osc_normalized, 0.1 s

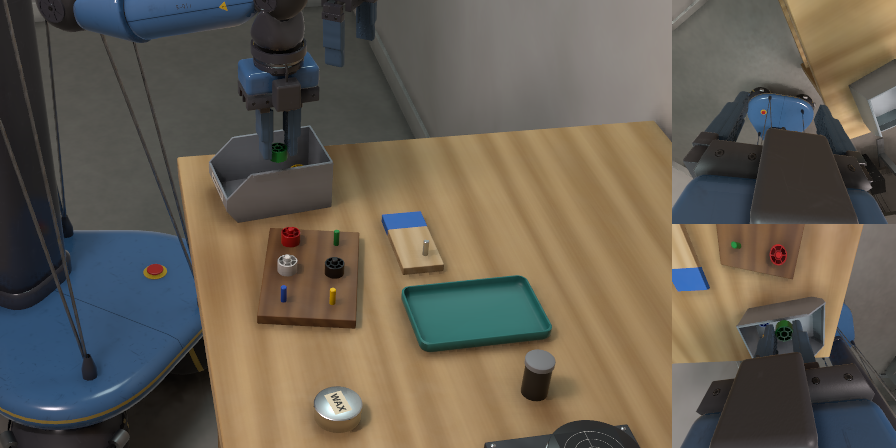R 560 -201 112, 0 1 -100, -70 -72 0, 24. L 530 73 132, 5 -2 -100, 0 -100 2, 94. Camera 1172 -1301 902, -35 73 -59, 89 45 4

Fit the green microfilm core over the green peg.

[0.128, -0.047, -0.011, 0.000, 0.000, 0.000, 0.59, 0.000, 0.000, 0.000, 0.000, 0.000, 0.000, -1.00]
